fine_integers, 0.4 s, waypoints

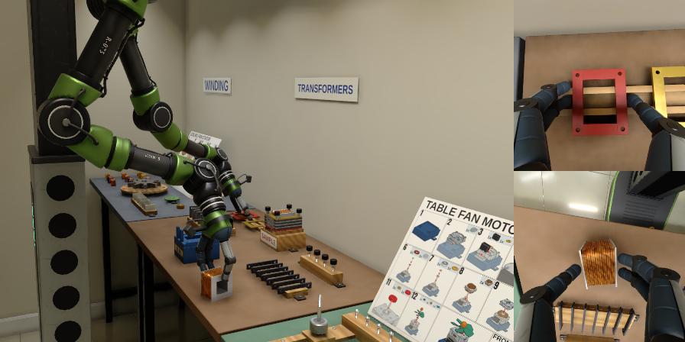R 213 -286 884, 0 0 -100, -24 97 0, 53, tips 0 -35 146, 12 35 147, -12 35 147. L 576 331 845, 47 1 -88, -11 -99 -7, 82, tips 0 50 146, 12 -49 147, -12 -49 147. Base. Camera -216 -1375 1340, 44 88 -17, 90 -44 2
21347,-28626,88433,3872,-31149,-31,5278,0,-3532,14569,1152,3456,14664,-1151,3456,14664,57574,33058,84491,-30018,1917,-7443,8198,0,5018,14558,1152,-4890,14671,-1151,-4890,14671,0,0,0

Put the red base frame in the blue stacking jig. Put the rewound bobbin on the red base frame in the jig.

21383,-28616,88256,3877,-31165,-29,2744,0,-1734,14206,1151,1997,14406,-1152,2002,14407,57545,33075,84246,-30016,1914,-7439,6135,0,3910,14546,1151,-4062,14670,-1152,-3984,14670,43,-66,-1
